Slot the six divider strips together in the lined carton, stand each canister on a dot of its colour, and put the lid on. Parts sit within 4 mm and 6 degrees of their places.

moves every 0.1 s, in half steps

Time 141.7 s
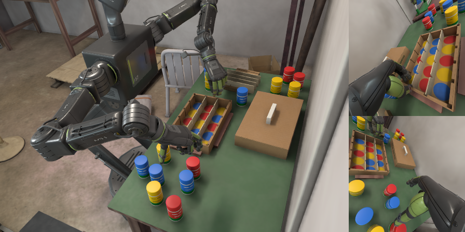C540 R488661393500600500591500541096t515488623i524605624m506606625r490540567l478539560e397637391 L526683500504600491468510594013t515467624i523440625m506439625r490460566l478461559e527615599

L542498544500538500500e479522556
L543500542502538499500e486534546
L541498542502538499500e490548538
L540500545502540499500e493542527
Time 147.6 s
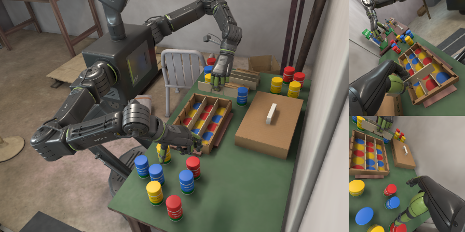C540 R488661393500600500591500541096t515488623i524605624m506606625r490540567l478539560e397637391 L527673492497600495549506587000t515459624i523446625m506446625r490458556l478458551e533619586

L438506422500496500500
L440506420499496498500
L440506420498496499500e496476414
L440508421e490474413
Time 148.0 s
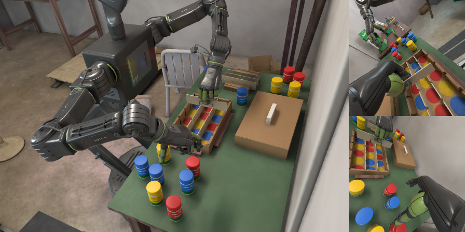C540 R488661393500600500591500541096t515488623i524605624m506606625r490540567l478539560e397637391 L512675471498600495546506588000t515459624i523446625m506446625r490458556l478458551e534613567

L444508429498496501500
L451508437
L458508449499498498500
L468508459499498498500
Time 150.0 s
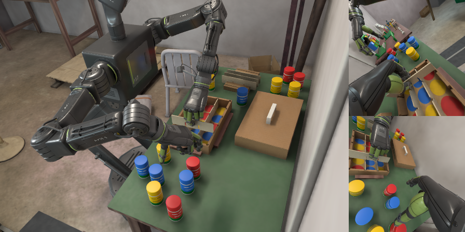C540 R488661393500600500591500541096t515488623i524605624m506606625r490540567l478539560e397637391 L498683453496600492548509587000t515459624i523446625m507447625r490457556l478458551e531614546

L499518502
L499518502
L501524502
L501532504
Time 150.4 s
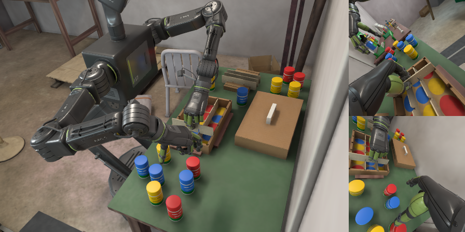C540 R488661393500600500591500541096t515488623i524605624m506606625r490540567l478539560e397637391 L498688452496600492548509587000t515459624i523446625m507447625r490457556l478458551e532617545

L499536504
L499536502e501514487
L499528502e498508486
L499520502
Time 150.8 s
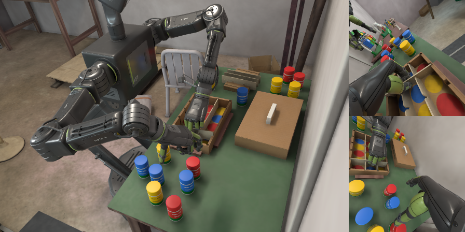C540 R488661393500600500591500541096t515488623i524605624m506606625r490540567l478539560e397637391 L498695452496600492548509587000t515459624i523446625m507447625r490457556l478458551e532619543

L499512504
L499506504
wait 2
Lt501490497i499504499m499506498
Lt500499500i500501500m500501500
Lt500502500i500498500m500498500
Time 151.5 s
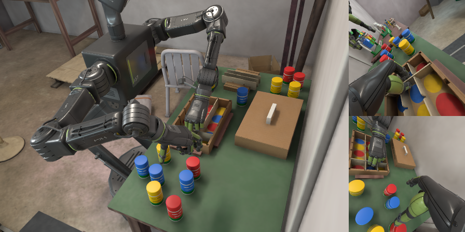C540 R488661393500600500591500541096t515488623i524605624m506606625r490540567l478539560e397637391 L498696452496600492548509587000t515460625i523446625m507447625r490457556l478458551e532620543

Lt500504500i500496500m500496500
Lt500507499i500493499m500493499r500501502l500501501
L501498502i500492500m500493500r500502506l501502505
Li500497500m499496500r500501504l500501503
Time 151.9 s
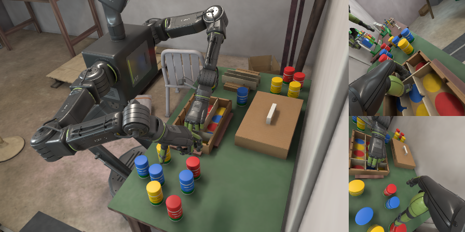C540 R488661393500600500591500541096t515488623i524605624m506606625r490540567l478539560e397637391 L498697453496600492548509587011t515466624i523439625m507440625r490458558l478459553e532621543

Lr500503504l501502505
L499492502r500501505l500501504
L499482502
L501466504
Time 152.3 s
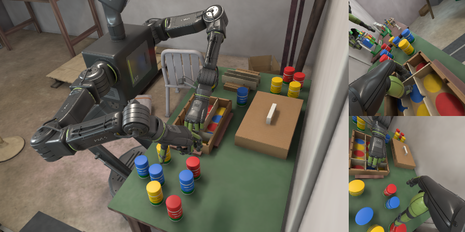C540 R488661393500600500591500541096t515488623i524605624m506606625r490540567l478539560e397637391 L498696453496600492548509587014t515467624i523439625m506439625r490460564l478461558e532620543

L502454506r500500502l500500501
L512456521r500500501
L533468549e512492557
L549480569500502500500e518506576
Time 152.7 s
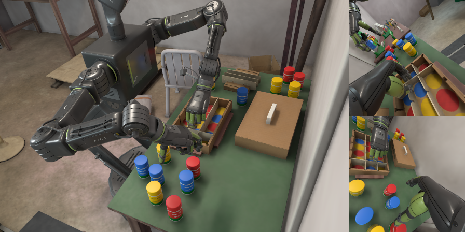C540 R488661393500600500591500541096t515488623i524605624m506606625r490540567l478539560e397637391 L500688456496600492548509587014t515467624i523439625m506439625r490460566l478461559e533617551

L555486582e517516589
L557490583501502502500e513522590
L559492583e507524590
L557494583502502499500e501522583
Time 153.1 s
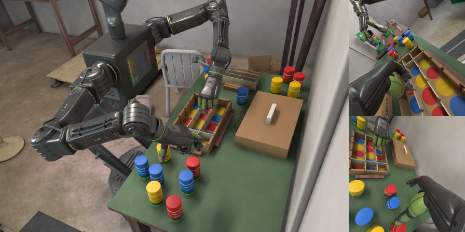C540 R488661393500600500591500541096t515488623i524605624m506606625r490540567l478539560e397637391 L513685473496600491549509587014t515467624i523439625m506439625r490460566l478461559e536621572

L557496583e495522578
L560494585502502499500e490520576
L559496583e487520570
L559496583502502499500e484518567
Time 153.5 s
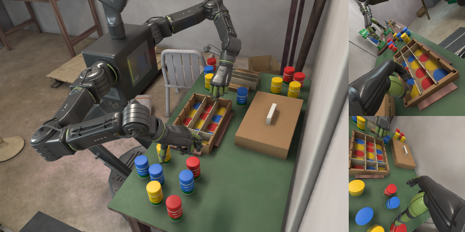C540 R488661393500600500591500541096t515488623i524605624m506606625r490540567l478539560e397637391 L528684493496600492550508586014t515467624i523439625m506439625r490460566l478461559e534626589

L560496585e483518557
L558496585501502502500e481516556
L560498585500502500500e480512547
L559498583502502499500
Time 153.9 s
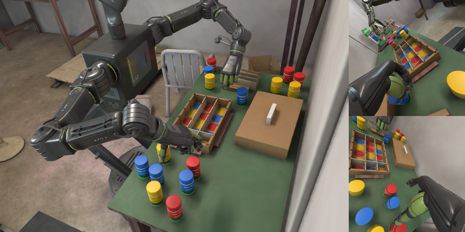C540 R488661393500600500591500541096t515488623i524605624m506606625r490540567l478539560e397637391 L541684511496600492551508585014t515467624i523439625m506439625r490460566l478461559e530629602

L559498583502502499500
L556500578502502499500
L547502570e489504520
L537504556
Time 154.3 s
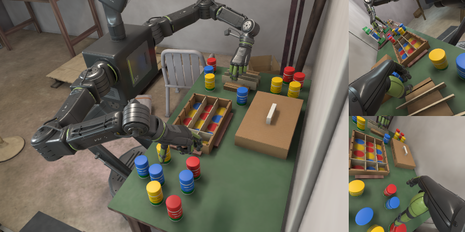C540 R488661393500600500591500541096t515488623i524605624m506606625r490540567l478539560e397637391 L553684527496600493552508585014t515467624i523439625m506439625r490460566l478461559e526632609

L528506540
L517510524502502499500
L507510510
L499508502
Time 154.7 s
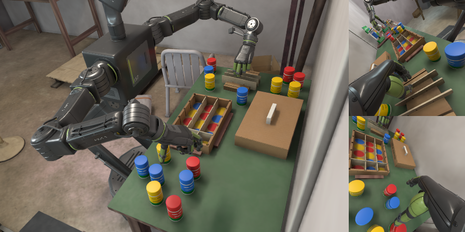C540 R488661393500600500591500541096t515488623i524605624m506606625r490540567l478539560e397637391 L558687534496600494553507584014t515467624i523439625m506439625r490460566l478461559e526633610

hold
L498500501
hold
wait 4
L498498499
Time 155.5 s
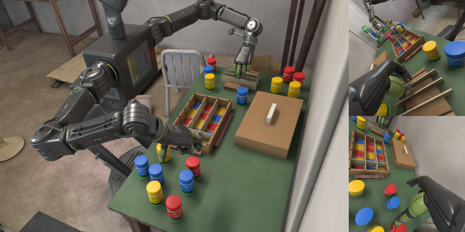C540 R488661393500600500591500541096t515488623i524605624m506606625r490540567l478539560e397637391 L558687534496600494553507584014t515467624i523439625m506439625r490460566l478461559e526633610

hold
hold
hold
L498508501
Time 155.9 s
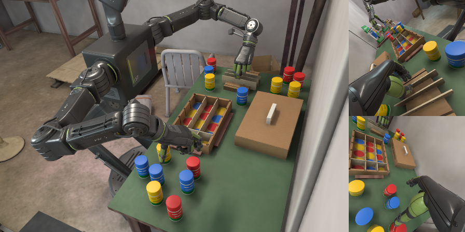C540 R488661393500600500591500541096t515488623i524605624m506606625r490540567l478539560e397637391 L558687534496600494553507584014t515467624i523439625m506439625r490460566l478461559e526633610

L498518499498500501500
L498526499
L498526501
L499520502
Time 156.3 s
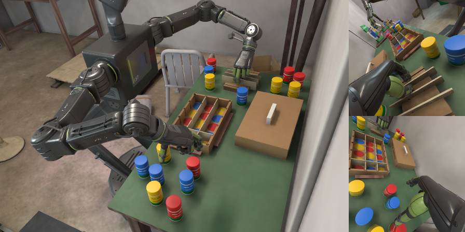C540 R488661393500600500591500541096t515488623i524605624m506606625r490540567l478539560e397637391 L558693533496600493553508584014t515467624i523439625m506439625r490460566l478461559e526635609

L499512502
L498506501
hold
hold
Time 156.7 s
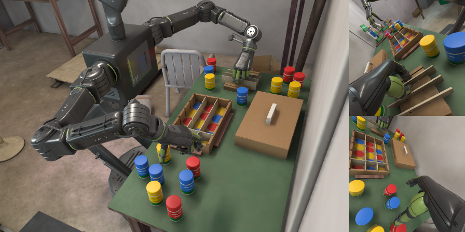C540 R488661393500600500591500541096t515488623i524605624m506606625r490540567l478539560e397637391 L558695533496600493553508584014t515467624i523439625m506439625r490460566l478461559e527636609

hold
hold
hold
Lt500497500i500504500m500504500
hold
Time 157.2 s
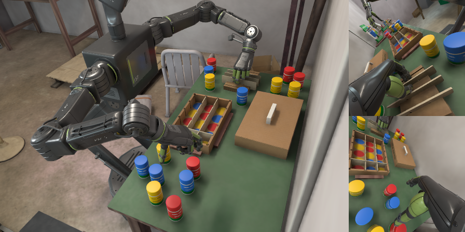C540 R488661393500600500591500541096t515488623i524605624m506606625r490540567l478539560e397637391 L558695533496600493553508584013t515467624i523439625m506439625r490460566l478461559e527636609

Lt500497500m500504500
Lt500497500i500504500m500504500
Lt500497500i500504500m500504500
Li500504500m500504500
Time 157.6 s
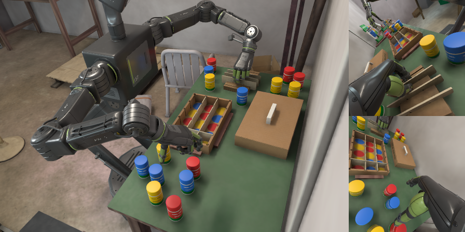C540 R488661393500600500591500541096t515488623i524605624m506606625r490540567l478539560e397637391 L558695533496600493553508584004t515464624i524445625m506445625r490460566l478461559e527636609

Lt500502500i500504500m500505500
Lt500499500i500500499m499500500
Lt500492498i499502499m500502499r500499499l501500499
L501492502t501483495i499505498m499504497r500500497l501500497
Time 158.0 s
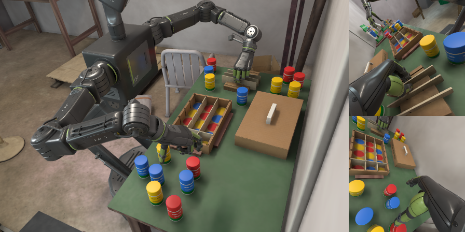C540 R488661393500600500591500541096t515488623i524605624m506606625r490540567l478539560e397637391 L558695533496600493553508584002t515464624i523447625m506447625r490460566l478461559e527636609

L501484502t502481493i498508497m500508496
L498474501t502484493m499508495r500500497e497486503
L496468501t502483493i498510496m499510495r500500497l501500498e497484503
L498456501l501499498e498484501
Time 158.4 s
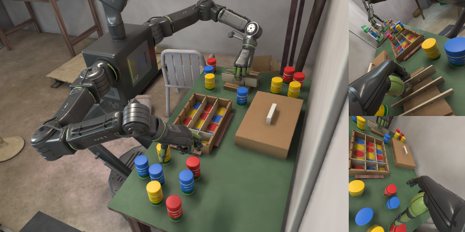C540 R488661393500600500591500541096t515488623i524605624m506606625r490540567l478539560e397637391 L558690533496600493553508584000t515460623i523447625m506448624r491460562l479461556e526634610

L498444499r500500497l500499498e495482504
L493430491m500508496r500500497l500500498e498476499
L482426480500498500500e499474496
L462440453r499499498l500499498e503474489
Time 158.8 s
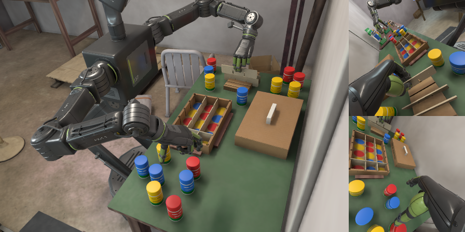C540 R488661393500600500591500541096t515488623i524605624m506606625r490540567l478539560e397637391 L556676531496600493553508585000t515461624i524448625m506448625r491460559l479460553e526629610

L445460431500496500500
L438476420
L435484417500496500500r500499499l500499499
L435492419e516478460
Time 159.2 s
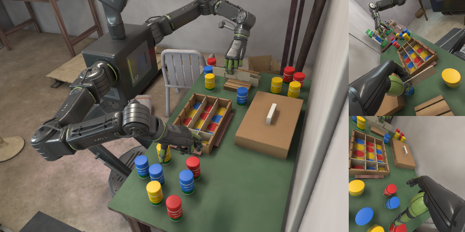C540 R488661393500600500591500541096t515488623i524605624m506606625r490540567l478539560e397637391 L543670514497600494551507586000t515461624i524448625m506448625r490459557l479459552e528625604

L433494417498496501500e516474454
L433496419r500499499l500500499e517478449
L435496419498496501500e516478441
L435498419e515476435
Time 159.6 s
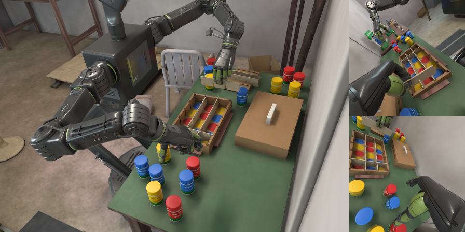C540 R488661393500600500591500541096t515488623i524605624m506606625r490540567l478539560e397637391 L528669496496600494548507587000t515461624i524448625m506448625r490458556l478458551e532619592

L436502421500496500500e511474430
L435504419e509472423
L435506419498496499500e504472418
L442510427e498476421
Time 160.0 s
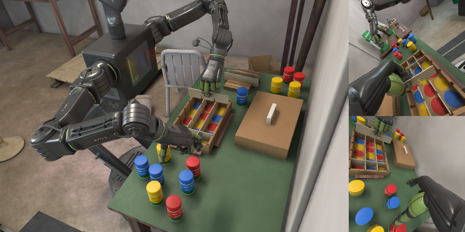C540 R488661393500600500591500541096t515488623i524605624m506606625r490540567l478539560e397637391 L516670480496600494546507588000t515461624i524448625m506448625r490458556l478458551e534613575

L449516438498498501500
L458518449498498501500
L469522463
L482524480
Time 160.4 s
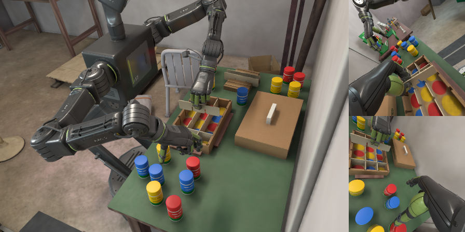C540 R488661393500600500591500541096t515488623i524605624m506606625r490540567l478539560e397637391 L505675465497600493545507589000t515461624i524448625m506448625r490458556l478458551e533611561

L491522492500498500500
L496516499
L499508502
hold
